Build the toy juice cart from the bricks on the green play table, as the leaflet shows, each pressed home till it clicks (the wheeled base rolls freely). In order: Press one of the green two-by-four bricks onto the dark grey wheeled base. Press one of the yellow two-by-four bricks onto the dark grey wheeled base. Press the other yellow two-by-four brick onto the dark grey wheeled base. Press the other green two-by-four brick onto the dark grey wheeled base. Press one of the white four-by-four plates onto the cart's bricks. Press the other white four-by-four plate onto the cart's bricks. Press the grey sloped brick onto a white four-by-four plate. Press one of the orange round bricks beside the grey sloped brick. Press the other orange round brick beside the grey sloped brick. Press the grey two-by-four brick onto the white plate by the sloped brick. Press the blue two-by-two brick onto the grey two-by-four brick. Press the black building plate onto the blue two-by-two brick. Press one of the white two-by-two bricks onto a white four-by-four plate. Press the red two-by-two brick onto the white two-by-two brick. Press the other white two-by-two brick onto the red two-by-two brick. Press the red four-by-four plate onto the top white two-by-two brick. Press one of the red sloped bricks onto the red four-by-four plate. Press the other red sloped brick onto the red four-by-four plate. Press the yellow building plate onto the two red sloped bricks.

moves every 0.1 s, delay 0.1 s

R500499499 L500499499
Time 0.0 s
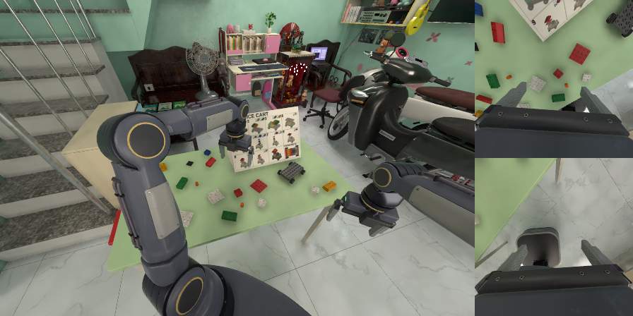C542 R588627308500600500592500460110e584540235 L497617372500600500592500460110e453544309

R500497499 L500497499
R500492499e500493501 L500492499e500493500
R499485500e500485501 L499485499e500485501
R499478500e500479501 L499478499e500479500
R500474499e500479499 L499474499e500479500
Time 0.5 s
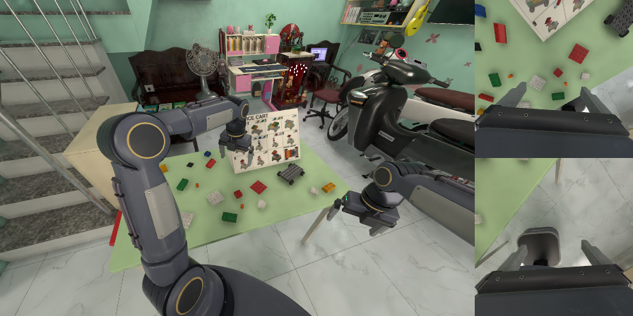C542 R588626308500600500592500460110e584540235 L497616372500600500592500460110e453544309

R500475499e500479499 L500474499e501479500
R500477499e500479500 L500477499e501479501
R499479499e500479501 L500479500e501479501
R500479499e500479501 L499479500e500479501
R500477499e500478500 L499477499e500478500
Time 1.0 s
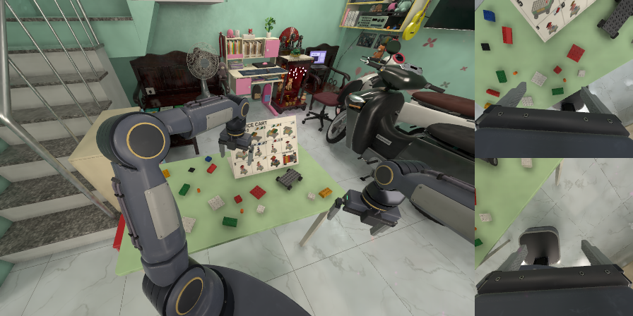C542 R588625308500600500592500460110e583541235 L497615372500600500592500460110e453545309

R500478499e500479501 L500478499e500479500
R499478499e500479501 L500478499e500479501
R499479499e500479501 L500478499e500479501
R500479499e500479501 L499479499e500479500
R500481499e501479501 L500480499e501479501
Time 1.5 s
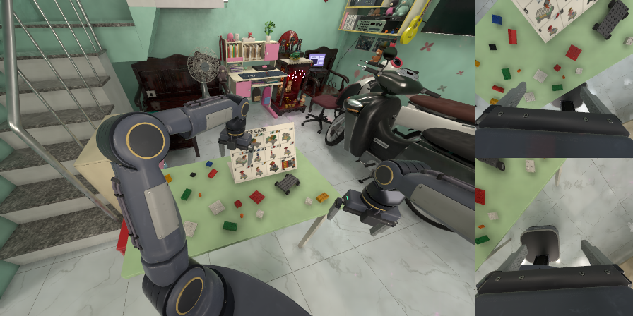C542 R588625308500600500592500460110e583540235 L497615372500600500592500460110e453544309

R500486499e501480503 L500486499e501480502
R500493499e501488503 L500493499e501489501
L499498499
hold
hold
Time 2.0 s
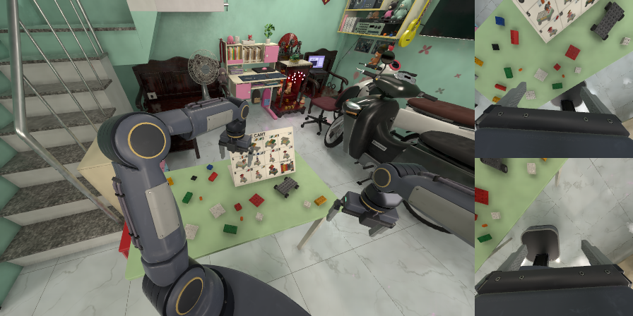C542 R588627308500600500592500460110e584540235 L497617372500600500592500460110e453544309

R499499499
R500499498 L500500499500500500468
R505498491 L499507494500499500500
R511497482 L497517488500498500500
R520496468 L496532479501497500500
R528496456 L494545472500495500500
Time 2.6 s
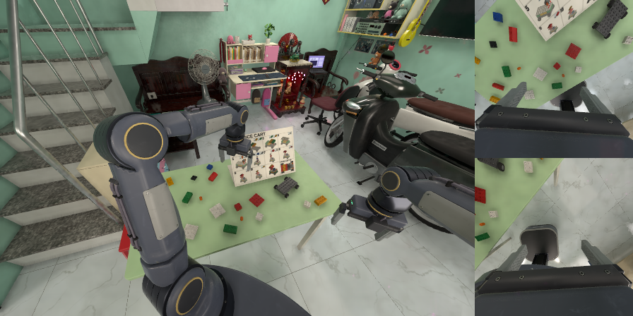C542 R592626301500600500592500460110e583539228 L497624368500600500593500462095e452543307

R533496448 L494553468500494500500
R535496446 L493555467500494500500
R535497445 L494556467500495500500
R535499446 L493556467500495499500
R530503452 L494554468500494499500
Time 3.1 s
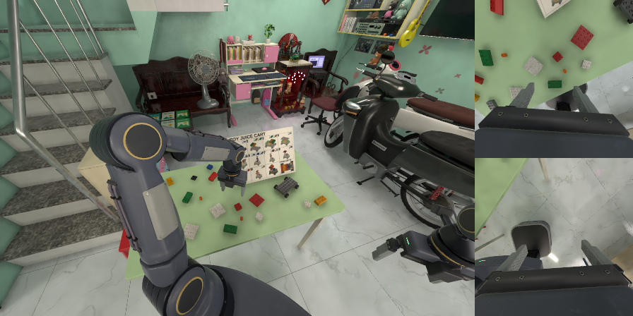C542 R612625272500600500592501460110e576540209 L493656350500600500596500472078e453544309

R526506459 L493556467500494500500
R516505474 L494557468500495500500
R506502489 L494555470500495500500
L495545477501496500500
L496535482501497500500
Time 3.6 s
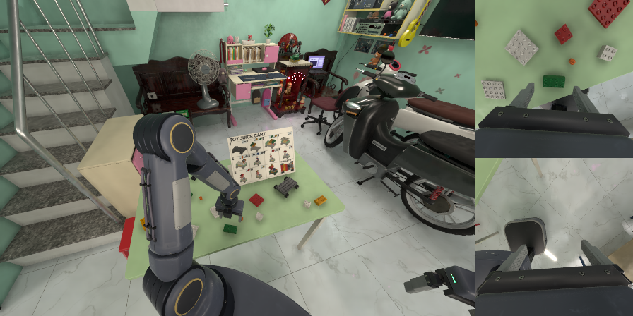C542 R617627263500600500592500460110e573540205 L490683336500600500598500481078e467550320

L498518491
hold
hold
hold
hold
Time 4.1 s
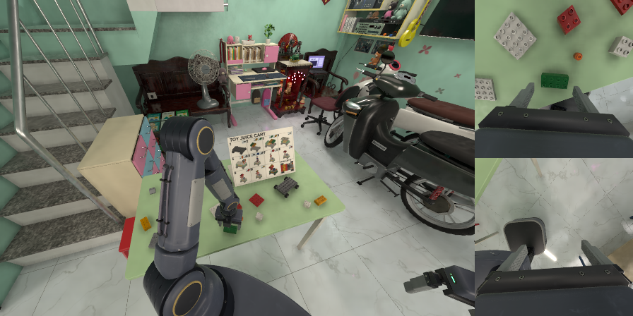C542 R617627263500600500592500460110e573540205 L490686335500600500598500482078e472553323

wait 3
R499499498
hold
R499499499
hold
L500506500
L501517501
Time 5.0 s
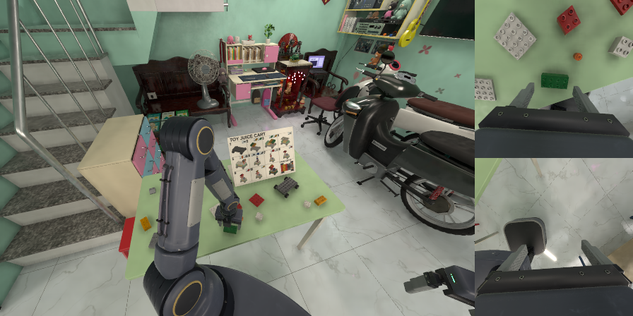C542 R617627263500600500592500460110e573540205 L490687335500600500598500482078e473553324

L501524501
L500521500
L500513499
hold
hold
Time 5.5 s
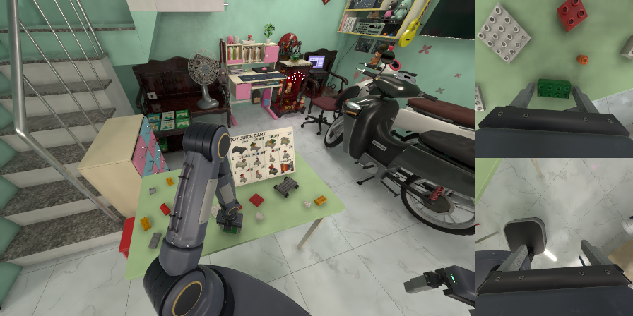C542 R617627263500600500592500460110e573540205 L491696335500600500598500482078e481560329

hold
hold
L499500500500500500473
hold
hold
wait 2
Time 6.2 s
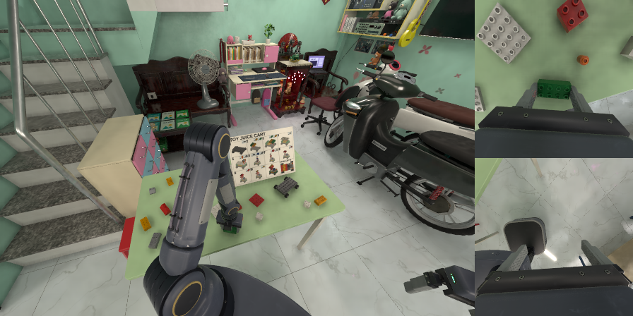C542 R617627263500600500592500460110e573540205 L491696335500600500598500482063e481560329

hold
R500499498 L500498499
R502499493501501500500 L500490499
R505499485501502500500 L502481500
R509500473500504500500 L519478503500506500500
R513500463500506500500 L540481507500513500500
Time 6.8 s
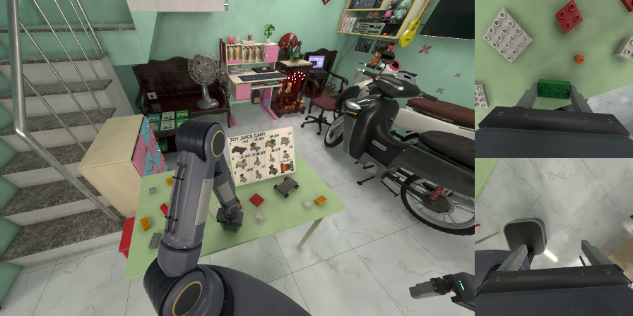C542 R621627256500600500590500456110e571541203 L496689336500600501597500477063e477556325

R514500460500506500500 L555486510500519500500
R513499463500506500500 L560488510500520500500
R508499476 L561490510500520499500e514512508
L560491511500521499500e516515510
L560491512500521500500
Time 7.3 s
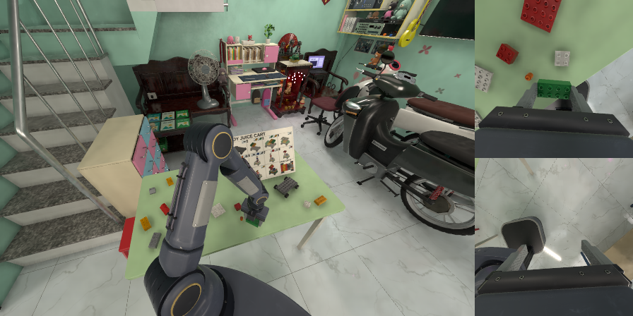C542 R625627243500600501587501450110e566541199 L524684341500600500584500446063e484559327

L560491510500520500500
L561492510500520499500
L561493510500521499500
L561494511500521499500
L559496511500520499500
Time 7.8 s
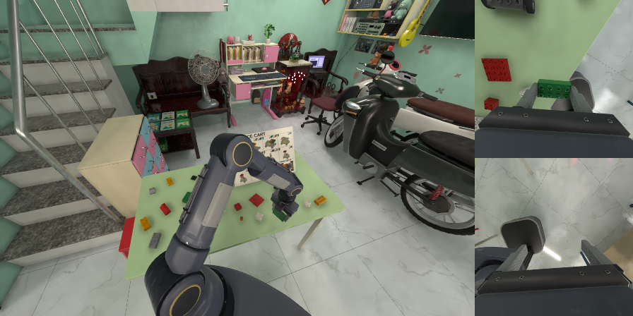C542 R625627243500600501587501450110e566541199 L556680347500600500558500419063e498571331

L556499510501518499500
L551502509501517500500
L531502505501511500500
L512501503
hold
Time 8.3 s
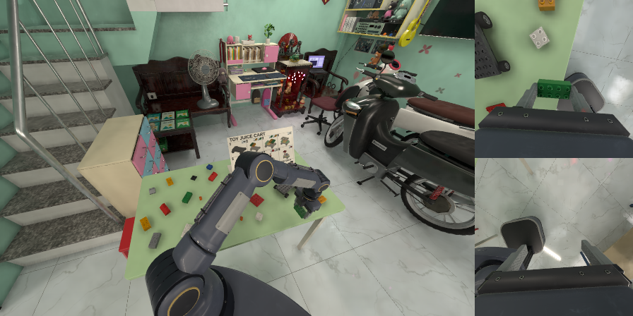C542 R625627243500600501587501450110e565541199 L577681351499600500538500407063e511584330

hold
hold
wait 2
L498498499
hold
hold
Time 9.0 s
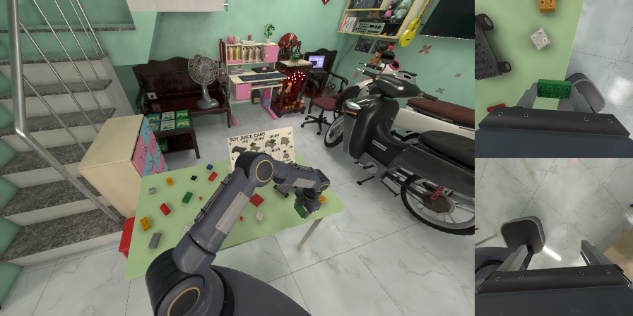C542 R625627243500600501587501450110e566541199 L576680351500600500538501408063e511584331

hold
B502499502
B510494509
B522487519
B533480528
B543474537
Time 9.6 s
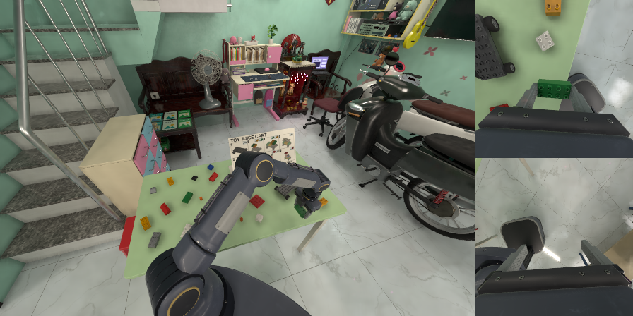C542 R625627244500600501587500450110e569541202 L577680351500600501538501408063e513584333

B551470544
B555469547
B555469547
B555469547
B548473542
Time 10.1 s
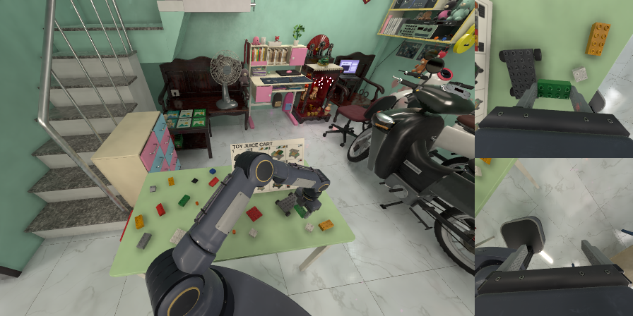C542 R625627243500600500587501450110e569541202 L576680351500600500538500408063e511584332

B540477535
B529483525
B518489516
hold
hold
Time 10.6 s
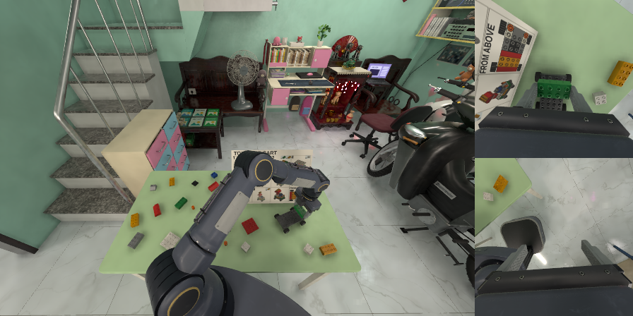C542 R624627243499600500587501451110e565542198 L576680350500600500538500408063e510583330

hold
hold
hold
hold
hold
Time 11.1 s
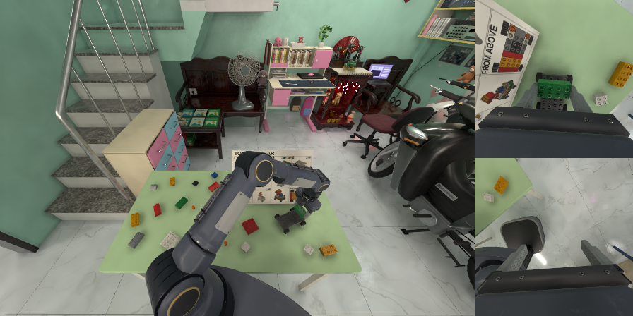C542 R625627243500600501587501450110e566541199 L576680351500600500538501408063e511584330

L498508499
L498516498
L498516498
L499509499
L499504500
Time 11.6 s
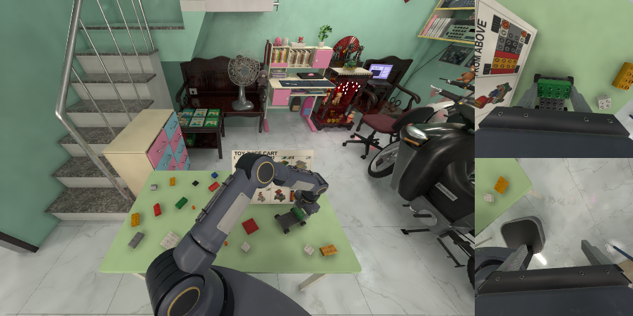C542 R625627243500600501587501450110e566541199 L576686350500600500538501408063e512587331

L499503500
L499503500
L499504499
L499511499
L499516499
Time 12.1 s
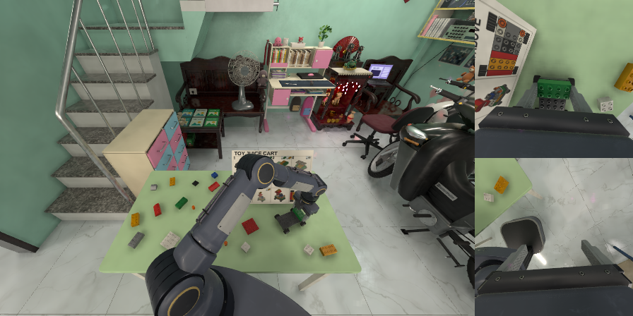C542 R625627243500600501587501450110e566541199 L576687351500600501538500408063e513588331

L497516498
L496513498
L496507498
L496501498
L497500498
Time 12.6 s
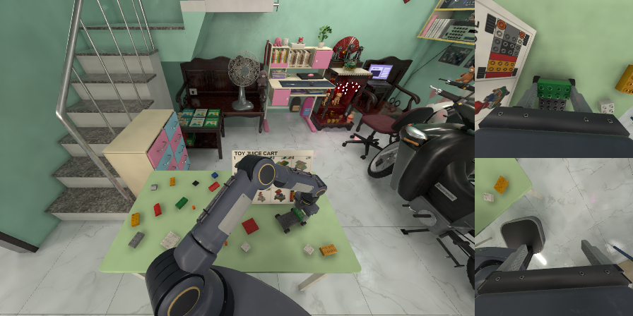C542 R625627244500600501587501450110e566541199 L577688351500600501538501408063e513588331

hold
hold
hold
hold
hold
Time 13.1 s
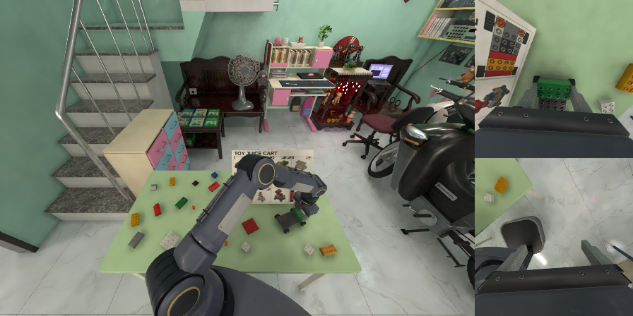C542 R625627243500600501587501450110e566541199 L576688351500600501538501408063e513588331

L499500499499500500515
hold
hold
hold
hold
